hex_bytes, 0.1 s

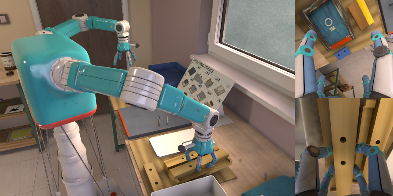R 178 628 624, 0 100 0, 34 0 94, 48, tips 0 -30 122, 31 0 123, 0 31 122, -31 0 122. L -157 468 1352, 0 100 0, 55 0 -84, 126, tips 0 73 123, 73 0 123, 0 -73 123, -73 0 123. Base. Camera 703, -2 48 88, 100 3 0

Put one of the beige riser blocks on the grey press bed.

82782B7248007FF769BC2800800800800800800800800800800800800800800800800800800000800800800800800800800800800800800800800800800
